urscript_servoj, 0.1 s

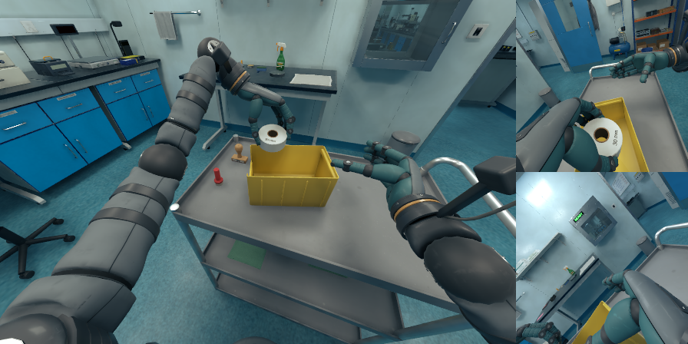R joints 41 41 -32 142 12 -75 134, 474 -72 1065, 61 78 -12, 78 -62 -2, 96, tips 15 -12 123, 21 106 124, 4 106 125, -13 107 122, -28 104 102. L joints 86 22 -28 51 89 -107 -21, 509 113 1052, -29 -27 -92, -49 87 -10, 57, tips 15 -10 124, 21 -83 125, 4 -83 125, -13 -82 121, -28 -79 109. Torso joints 626. Camera 135 27 1274, 71 24 -66, 32 -95 0
servoj([0.7172, 0.7170, -0.5624, 2.4808, 0.2116, -1.3035, 2.3329]) # right
rq_move(0) # right
set_thumb([0.015, -0.012, 0.123]) # right
set_index([0.021, 0.106, 0.124]) # right
set_middle([0.004, 0.106, 0.125]) # right
set_ring([-0.013, 0.107, 0.122]) # right
set_little([-0.028, 0.104, 0.102]) # right
servoj([1.5063, 0.3835, -0.4934, 0.8908, 1.5461, -1.8745, -0.3728]) # left
rq_move(103) # left
set_thumb([0.015, -0.010, 0.124]) # left
set_index([0.021, -0.083, 0.125]) # left
set_middle([0.004, -0.083, 0.125]) # left
set_ring([-0.013, -0.082, 0.121]) # left
set_little([-0.028, -0.079, 0.109]) # left
set_torso([0.626])

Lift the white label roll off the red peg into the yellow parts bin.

servoj([0.7169, 0.7178, -0.5618, 2.4811, 0.2126, -1.3028, 2.3328]) # right
servoj([1.5357, 0.2912, -0.5373, 0.8796, 1.5027, -1.8475, -0.4489]) # left
rq_move(142) # left
set_thumb([0.016, -0.028, 0.123]) # left
set_index([0.021, -0.072, 0.125]) # left
set_middle([0.004, -0.077, 0.124]) # left
set_ring([-0.013, -0.080, 0.121]) # left
